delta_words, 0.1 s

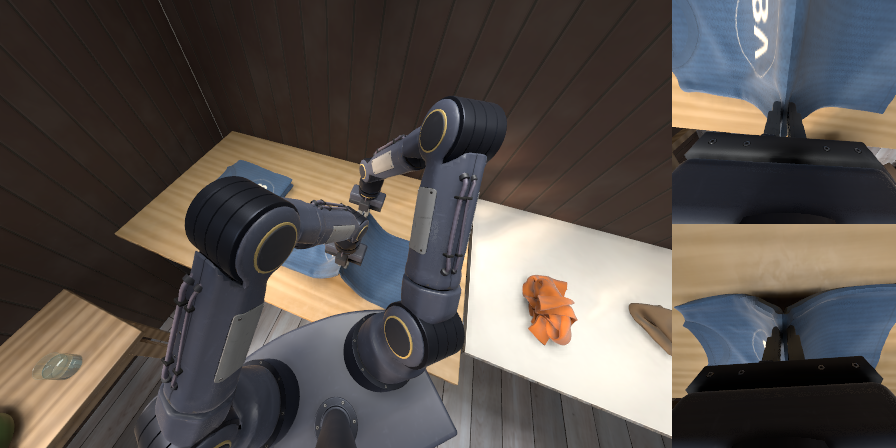R 99 656 499, -5 100 2, 93 5 -37, 9. L 24 657 308, -4 100 2, 93 4 -37, 9. Base. Head -20 55. Camera 791, 0 82 57, 100 0 0

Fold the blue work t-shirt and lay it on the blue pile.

R left 7 up 30 away 3 tipleft 1 close 1 L left 6 up 30 away 2 tipleft 1 close 1 B500500500
